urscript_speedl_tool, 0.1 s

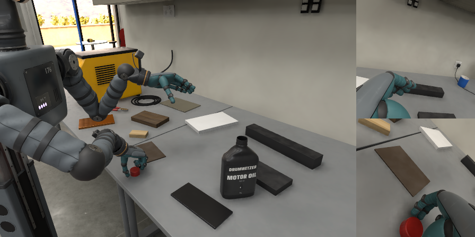R -190 568 772, 0 100 0, 66 0 75, 51, tips 15 14 124, 23 80 125, 6 80 125, -10 40 66, -22 39 60. L 9 273 830, 67 57 -47, -66 18 -72, 96, tips 15 10 124, 21 -102 125, 4 -104 125, -12 -104 122, -28 -102 103. Camera 588, -1 41 91, 100 3 0

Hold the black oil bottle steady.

speedl(in_tool([0.000, 0.000, 0.000, 0.00, 0.00, 0.00]), a=5) # right
rq_move(118) # right
set_thumb([0.000, 0.000, 0.000]) # right
set_index([0.000, 0.000, 0.000]) # right
set_middle([0.000, 0.000, 0.000]) # right
set_ring([0.000, 0.000, 0.000]) # right
set_little([0.000, 0.000, 0.000]) # right
speedl(in_tool([0.000, 0.000, 0.000, 0.00, 0.00, 0.00]), a=5) # left
rq_move(0) # left
set_thumb([0.000, 0.000, 0.000]) # left
set_index([0.000, 0.000, 0.000]) # left
set_middle([0.000, 0.000, 0.000]) # left
set_ring([0.000, 0.000, 0.000]) # left
set_little([0.000, 0.000, 0.000]) # left
